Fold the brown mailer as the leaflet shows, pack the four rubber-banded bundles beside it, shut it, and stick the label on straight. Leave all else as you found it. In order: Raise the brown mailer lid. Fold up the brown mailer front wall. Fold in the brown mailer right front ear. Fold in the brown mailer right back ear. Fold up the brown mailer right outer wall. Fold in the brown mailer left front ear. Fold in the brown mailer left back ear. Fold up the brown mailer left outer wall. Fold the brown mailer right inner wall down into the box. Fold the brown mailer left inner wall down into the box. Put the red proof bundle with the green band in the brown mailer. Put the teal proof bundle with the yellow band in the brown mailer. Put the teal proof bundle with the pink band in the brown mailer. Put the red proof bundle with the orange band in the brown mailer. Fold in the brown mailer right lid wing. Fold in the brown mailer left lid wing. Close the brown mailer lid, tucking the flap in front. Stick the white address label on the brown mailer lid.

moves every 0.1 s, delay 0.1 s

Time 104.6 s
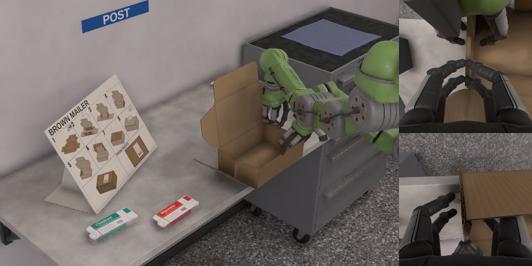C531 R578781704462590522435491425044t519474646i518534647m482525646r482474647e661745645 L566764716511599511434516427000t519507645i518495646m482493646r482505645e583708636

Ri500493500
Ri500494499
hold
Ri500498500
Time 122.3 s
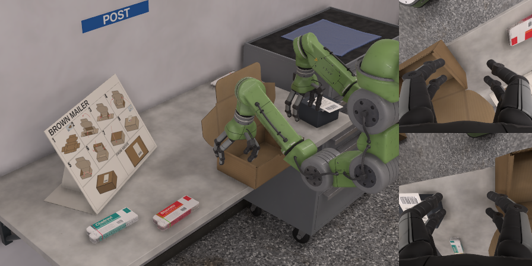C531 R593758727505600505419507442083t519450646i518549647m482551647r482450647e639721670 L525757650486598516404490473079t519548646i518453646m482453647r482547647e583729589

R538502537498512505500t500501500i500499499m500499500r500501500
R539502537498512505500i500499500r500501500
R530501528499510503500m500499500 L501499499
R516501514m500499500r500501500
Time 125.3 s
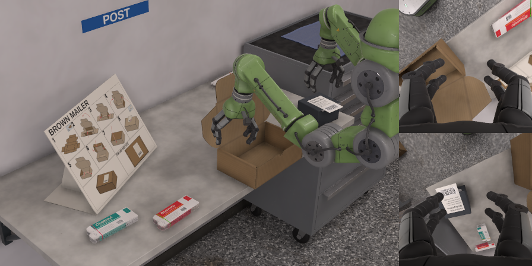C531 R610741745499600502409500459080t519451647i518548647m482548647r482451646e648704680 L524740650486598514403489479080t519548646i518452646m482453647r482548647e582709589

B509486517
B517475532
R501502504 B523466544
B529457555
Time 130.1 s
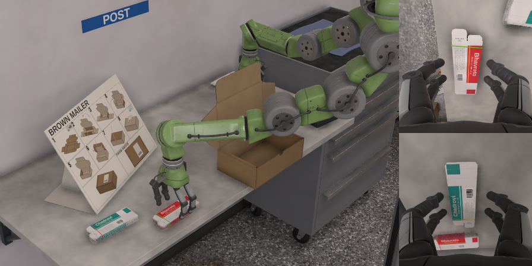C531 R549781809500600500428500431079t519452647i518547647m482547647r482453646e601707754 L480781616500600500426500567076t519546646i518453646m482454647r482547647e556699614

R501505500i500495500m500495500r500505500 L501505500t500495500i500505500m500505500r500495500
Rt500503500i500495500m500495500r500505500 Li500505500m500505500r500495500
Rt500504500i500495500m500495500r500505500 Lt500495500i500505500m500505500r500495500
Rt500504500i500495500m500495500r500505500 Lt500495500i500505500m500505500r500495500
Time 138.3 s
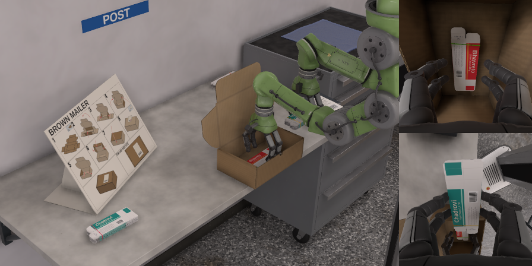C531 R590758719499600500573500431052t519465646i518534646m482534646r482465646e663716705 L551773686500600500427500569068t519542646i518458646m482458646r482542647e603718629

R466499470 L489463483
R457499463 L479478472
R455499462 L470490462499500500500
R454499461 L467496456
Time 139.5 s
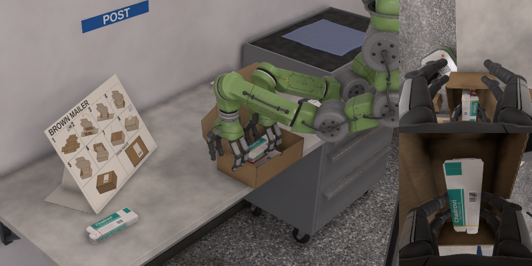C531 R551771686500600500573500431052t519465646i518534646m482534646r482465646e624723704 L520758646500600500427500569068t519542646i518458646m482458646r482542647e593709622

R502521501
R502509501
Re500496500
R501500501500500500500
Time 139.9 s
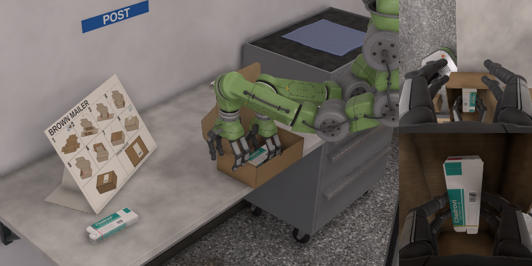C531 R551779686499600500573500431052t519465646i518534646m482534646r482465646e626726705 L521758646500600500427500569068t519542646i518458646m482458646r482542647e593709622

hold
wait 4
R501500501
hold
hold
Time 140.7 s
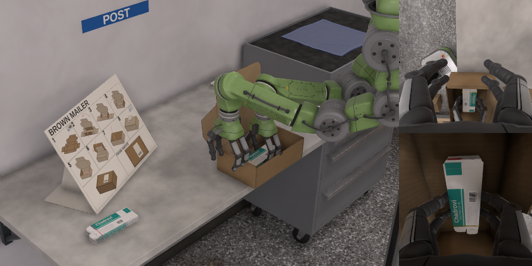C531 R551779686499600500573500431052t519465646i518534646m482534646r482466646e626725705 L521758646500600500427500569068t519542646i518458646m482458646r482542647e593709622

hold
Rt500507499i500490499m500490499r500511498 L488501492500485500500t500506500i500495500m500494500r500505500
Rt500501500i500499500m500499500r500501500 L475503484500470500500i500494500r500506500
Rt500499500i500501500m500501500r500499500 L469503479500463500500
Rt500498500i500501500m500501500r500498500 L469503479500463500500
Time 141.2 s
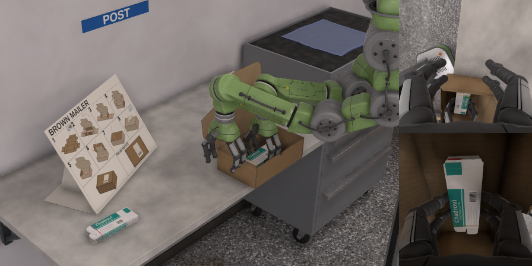C531 R551779687499600500573500431054t519464646i518534647m482535646r482465646e626725705 L516759643500600500415500552075t519546646i518455647m482455646r482545647e589709622

R501499500t500498500i500502500m500501500r500498500 L469503479500462501500
R502497500t500497500i500502500m500502500r500498500 L470503480500462501500
R502490500t500495500i500506500m500506500r500495500 L471503480500463501500
R501481500t500496500 L472502481499465501500
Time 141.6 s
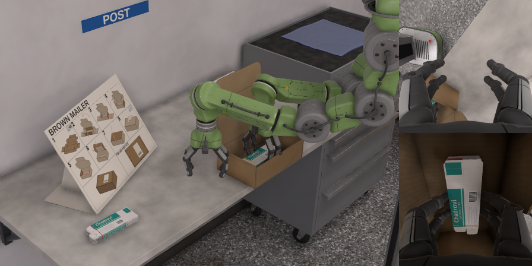C531 R551779686500600500573500431059t519462647i518537647m482537646r482462646e626725705 L503761635501600500400501501079t519547646i518452646m482453646r482547647e578709621

R500465500t500498500 L482500488500478501500
R502452501500500501500 L494499496500491501500
R506446504501500505500
R510446506503499509500
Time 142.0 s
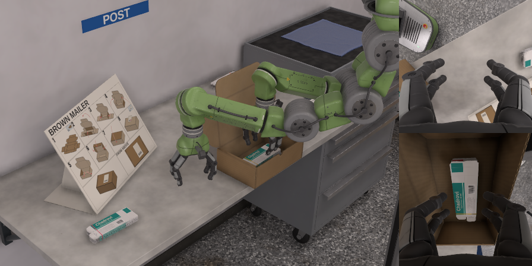C531 R551766687499600500573501431067t519458647i518541647m482542646r482458646e625722705 L494761629501600500405501468079t519548646i518452646m482453646r482547647e571707619

R513446508504499512500
R514446510504499513500
R514447511504499514500
R513448510505499515500
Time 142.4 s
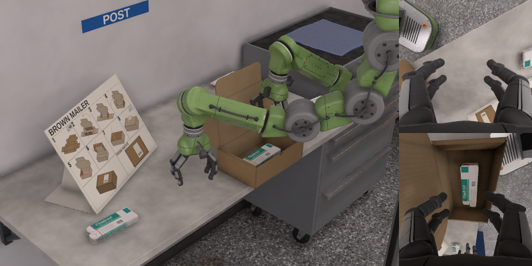C531 R555744690483598504572516432067t519458647i518542647m482542646r482458646e632717706 L495761629500600500405500468079t519548646i518452646m482453646r482547647e571707619

R513448510505499515500
R513448511505499514500
R513451513504499513500
R513457517504499511500
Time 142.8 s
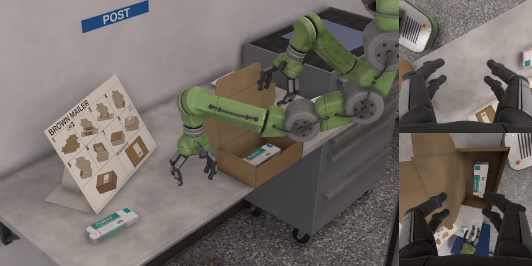C531 R560722694462592509568535435067t519458647i518542647m482542646r482458646e641712708 L495761629500600500405500468079t519548646i518452646m482453646r482547647e571707619

R510470528503499507500
R507483538
R504494547500500499500
R502501552499500497500
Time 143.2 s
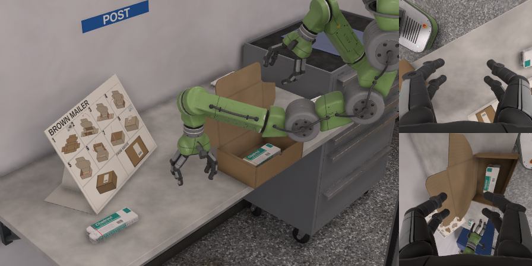C531 R563709705452587512564544438067t519458647i518542647m482542646r482458646e646709710 L495761629500600500405500468079t519548646i518452646m482453646r482547647e571707619

R502504555499500496500
R503504555500501496500
R503504548500501497500
R503502529
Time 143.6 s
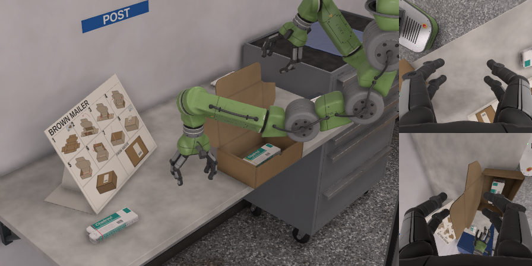C531 R564710727456589510567540437067t519458647i518542647m482542646r482458646e645708708 L495761629500600500405500468079t519548646i518452646m482453646r482547647e571707619

hold
hold
R501500499
Re504492498
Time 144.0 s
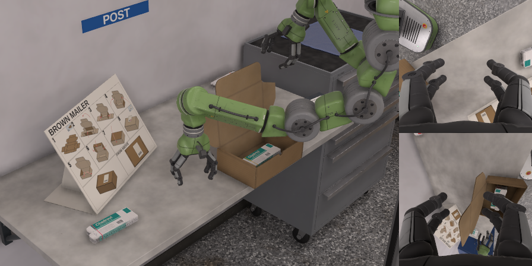C531 R564710734457590510567539437067t519458647i518542647m482542646r482458646e643707709 L495761630500600500405500468079t519548646i518452646m482453646r482547647e571707619

R501500500500500499500
hold
hold
R488498519506503499500t500497500i500503500m500503500r500497500 L499500490500488500500
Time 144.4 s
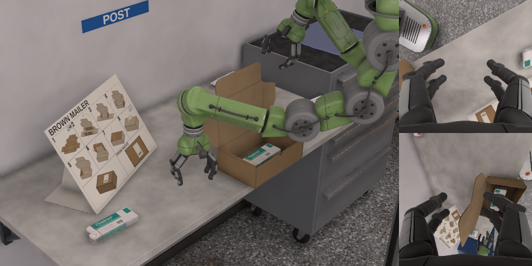C531 R564711734458590510567538437067t519458647i518542647m482542646r482458646e643707709 L495761629500600500405500468079t519548646i518452646m482453646r482547647e571707619

R474497537512506497500t500492500i500508500m500508500r500492500 L497501481500476500500
R466497546515508496500t500487500i500513500m500513500r500486500 L496502476500470500500
R466497546515508496500t500484500i500517500m500517500r500483500 L496502476500469500500
R472500545514507496500t500485500i500515500m500515500r500485500 L496502476500469500500
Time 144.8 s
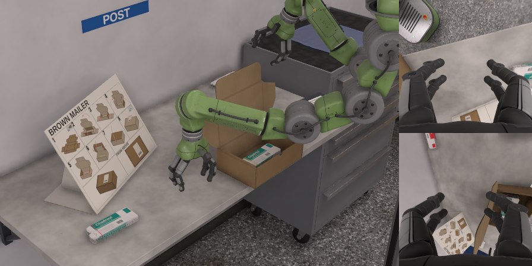C531 R556710747463590524565544438082t519451647i518549647m482549647r482451646e633705712 L494762623500600500417500444079t519548646i518452646m482453646r482547647e570708617

R482505544511505496500 L497501476500469500500
R500517540504503495500 L498501477500470500500
R516529537497501494500t500499500 L497500477500470500500
R526536535493499494500 L498501477500470500500
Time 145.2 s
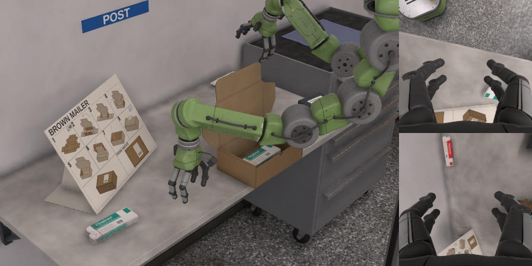C531 R548713765472588538564547439111t519436647i518563647m482563647r482437647e622705717 L491763613500600500450500413079t519548646i518452646m482453646r482547647e569708613

R528538534491498493500 L497500477500469500500
R528539534490499493500 L497501477500469500500
R527539533490499493500 L496501477499470500500
R528539533491499493500 L496502477499470500500
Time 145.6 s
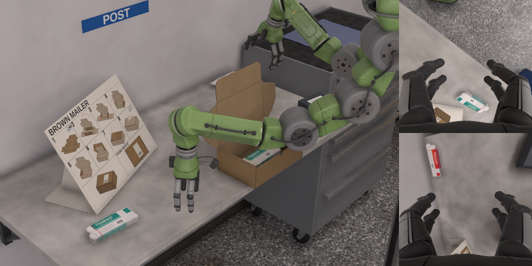C531 R558729779480594526569532435112t519436647i518563647m482563647r482436647e625708722 L490763604500600501492501400079t519548646i518452646m482453646r482547647e566708609

R528538533491498492500 L496501476500469500500
R529538534491498492500 L497501476500469500500
R529538533491499493500e496492523 L497501476500470500500e496499494
R528539533491499493500 L496501477500470500500e493496490
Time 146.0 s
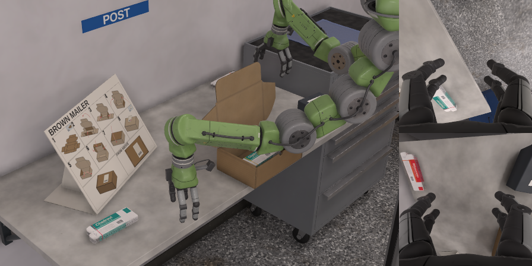C531 R570746793491599512573515434112t519436647i518563647m482563647r482436647e624708730 L488764594500600500535500406079t519548646i518452646m482453646r482547647e564707605

R526536530492499493500 L497501479500472500500e492495490
R517522520495499496500 L498500486500482500500e495497494
L500500495499493501500e498499498
R502499501 L501499499
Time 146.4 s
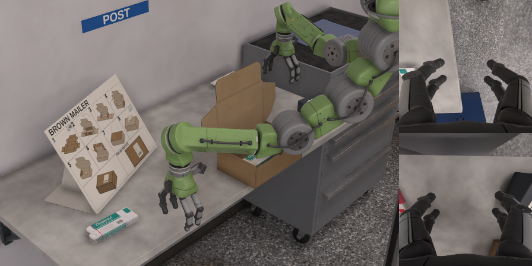C531 R580760804499600500575500434112t519436647i518563647m482564647r482436647e622706740 L486765586501600501567500426079t519548646i518452646m482453646r482547647e562706601

L502499499500500500500
hold
R500499499
hold
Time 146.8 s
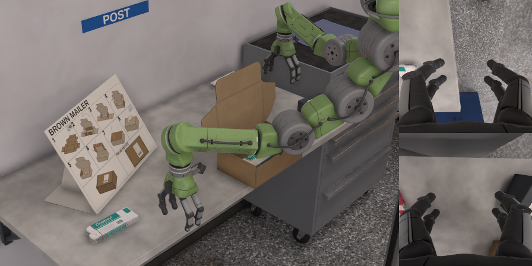C531 R580760804499600500575501434112t519436647i518563647m482564647r482436647e622706740 L486765585500600500568500426079t519548646i518452646m482453646r482547647e562706601

hold
hold
R500499499
hold
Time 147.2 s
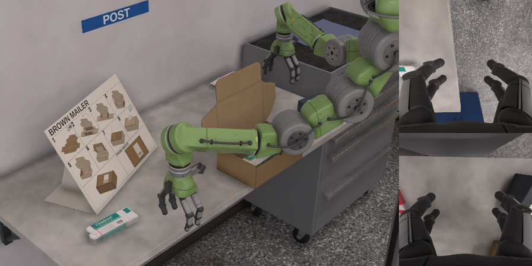C531 R580760804499600500575501434112t519436647i518563647m482564647r482436647e622706740 L486765586500600500568500426079t519548646i518452646m482453646r482547647e562706601

hold
hold
B502499500
B509498500
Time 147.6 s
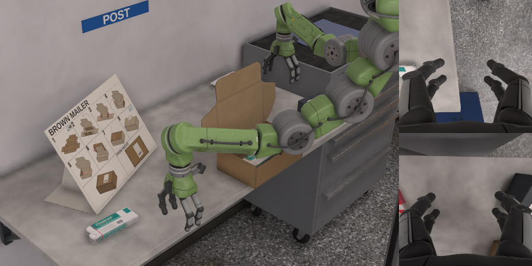C531 R580760804499600500575501434112t519436647i518563647m482564647r482436647e622706740 L486765586500600500568500426079t519548646i518452646m482453646r482547647e562706601

B520496500
B530495501
B539493501
B545492501
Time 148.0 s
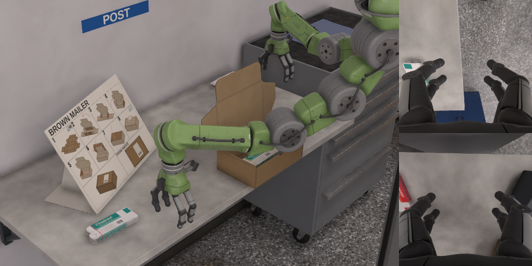C531 R572759808499600501575501434112t519436647i518563647m482564647r482436647e616706743 L479764589500600500568500426079t519548646i518452646m482453646r482547647e555706604

B550490501
B552490502
B552490502
B550491501
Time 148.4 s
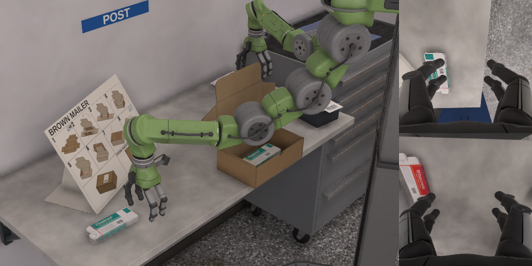C531 R551760817500600500575501434112t519436647i518563647m482564647r482436647e597706751 L459765598500600500568500427079t519548646i518452646m482453646r482547647e537706612

B545491501
B538493501
B530494501
R503498499500500500500 B521496500
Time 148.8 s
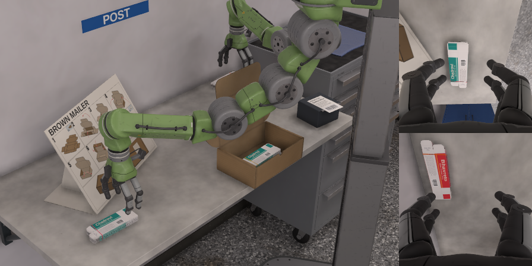C531 R534760824500600500575500434112t519436647i518563647m482564647r482436647e579706759 L442765605501600500568500427079t519548646i518452646m482453646r482547647e520706620

B511498500
hold
hold
hold
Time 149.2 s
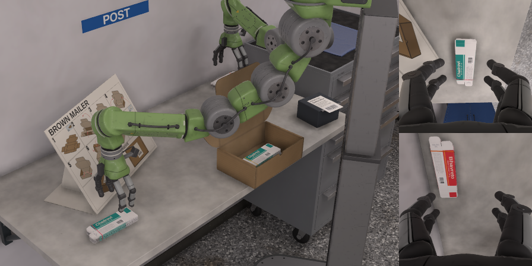C531 R530760826500600500575500434112t519436647i518563647m482564647r482436647e574706762 L439765606500600500568500427079t519548646i518452646m482453646r482547647e515706622

R500500499
hold
hold
hold
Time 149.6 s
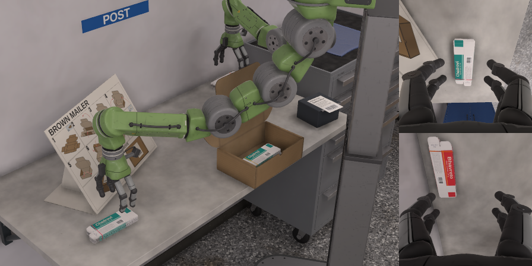C531 R531760825500600500576500434112t519436647i518563647m482564647r482436647e574706762 L439765606500600500568500427079t519548646i518452646m482453646r482547647e514706622

hold
hold
hold
R503511518 L493520492
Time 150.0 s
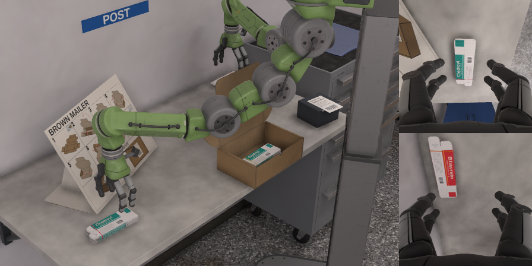C531 R531760825500600500575500434112t519436647i518563647m482564647r482436647e574706762 L439765606500600500568500427079t519548646i518452646m482453646r482547647e514706622

R504525536 L485537486
R507536542500501500500 L488530490500500501500
R509539536
R509526521 L501500500
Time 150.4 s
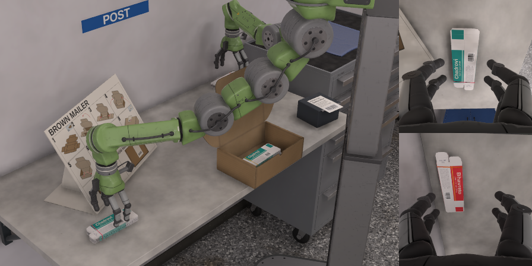C531 R532771838500600499575499434112t519436647i518563647m482564647r482436647e571706770 L435776602500600501568500427079t519548646i518452646m482453646r482547647e509703620

R506509507 L502498499
L503499498
hold
hold
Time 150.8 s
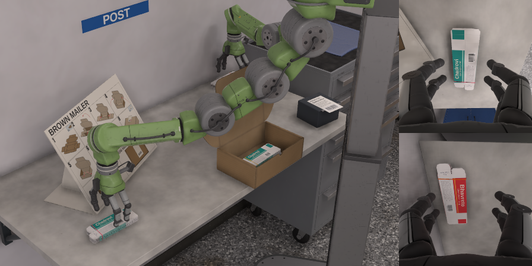C531 R534775842500600500575500434112t519436647i518563647m482564647r482436647e571706774 L435775602499600500568501427079t519548646i518452646m482453646r482547647e510704620

hold
L499500500
R500500501 L499500500
hold
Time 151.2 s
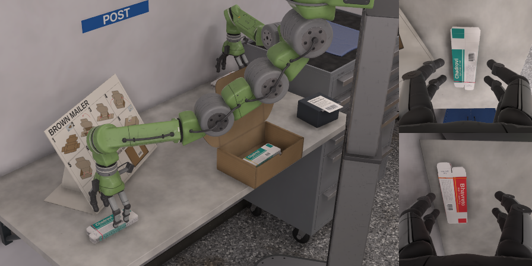C531 R534776842500600500575500434112t519436647i518563647m482564647r482436647e571707774 L434776602500600500568500427079t519548646i518452646m482453646r482547647e510703620

R501499499 L501499499500500500500
hold
hold
R501510500 L502510500
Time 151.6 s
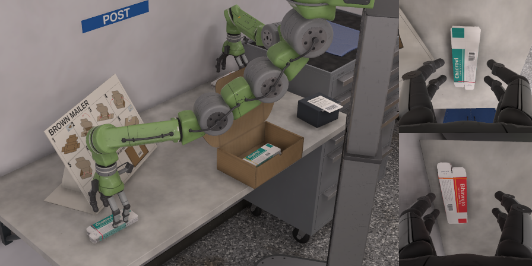C531 R534776842500600500575500434112t519436647i518563647m482564647r482436647e571707774 L434776602500600500568500427079t519548646i518452646m482453646r482547647e509703620

R501520501 L502520500
R501523500 L502522500
R500516500 L500516499
R501509499 L501509499
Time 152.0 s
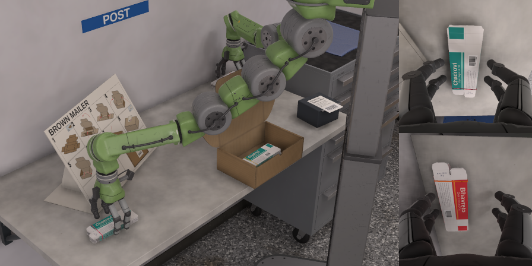C531 R534783842500600500575500434112t519436647i518563647m482564647r482436647e570708775 L434783602500600500568500427079t519548646i518452646m482453646r482547647e508702619

hold
hold
hold
hold
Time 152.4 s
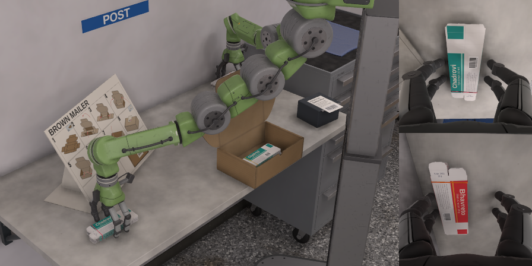C531 R534784842500600500575500434112t519436647i518563647m482564647r482436647e570708775 L434785602500600500568500427079t519548646i518452646m482453646r482547647e507701619

hold
L502499500
R502499499 L503498500
hold
hold
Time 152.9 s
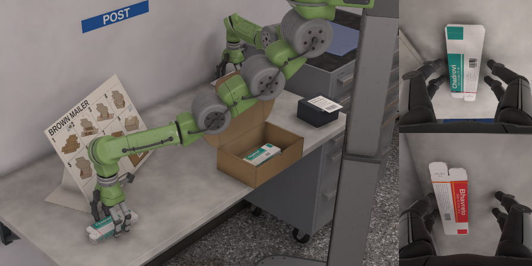C531 R534784842500600500575500434112t519436647i518563647m482564647r482436647e570708775 L435785602500600500568500427079t519548646i518452646m482453646r482547647e508702619

hold
hold
Rt500506500i500496500m500495500r500505500 Lt500494500i500505500m500506500r500495500
hold
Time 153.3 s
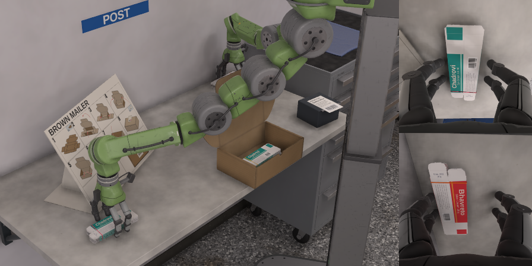C531 R534784842500600500575500434111t519436647i518563647m482563647r482437647e570708775 L435784602500600500568500427079t519547646i518452646m482453646r482547647e508702619

Ri500496500m500495500r500505500 Li500505500r500495500
Rt500502500i500496500m500495500r500505500 Lt500495500i500505500m500505500r500495500
Rt500502500i500496500m500495500r500505500 Lt500495500i500505500m500505500r500495500
Ri500496500m500495500r500506500 Lt500495500i500505500m500505500r500495500
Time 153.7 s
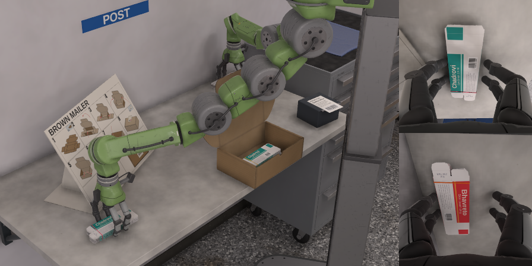C531 R534784842500600500575500434100t519442647i518558647m482557647r482443646e570708775 L435784602500600500568500427065t519540646i518459646m482460646r482541647e508702619

Rt500503500i500496500m500495500r500506500 Lt500495500i500505500m500505500r500495500
Rt500503500i500496500m500495500r500506500 Lt500495500i500505500m500505500r500495500
Rt500504500i500496500m500495500r500506500 Lt500495500i500505500m500505500r500495500
Rt500504500i500495500m500495500r500506500 Lt500501500i500500501m500500501r500495500
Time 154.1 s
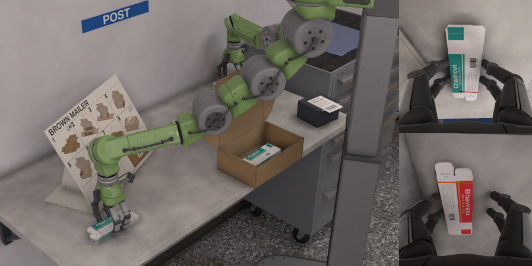C531 R534784842500600500575500434092t519445647i518553647m482551646r482449646e570708775 L435784602500600500568500427056t519535647i518463647m482464646r482536647e508702619

Rt500504500i500495500m500495500r500506500 Lt500495499i500507499m500507499r500493499
Rt500503500i500495500m500495500r500506500 Lt500490498i500516497m500516497r500486497
Rt500504500i500495500m500495500r500506500 Lt500485496i500523494m500523494r500480495
Rt500504500i500495500m500495500r500505500 Lt500486497i500521495
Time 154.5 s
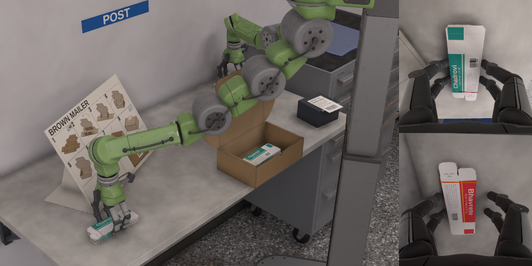C531 R534784842500600500575500434082t519450647i518548647m482545646r482455646e570708775 L435784602500600500568500427053t519534646i518465646m482465646r482534646e508702619

Rt500504500i500495500m500495500r500505500 Lm500521495
R501499500t500504500i500495500m500495500r500505500
Rt500504500i500495500m500495500r500505500
Rt500504500i500495500m500495500r500505500
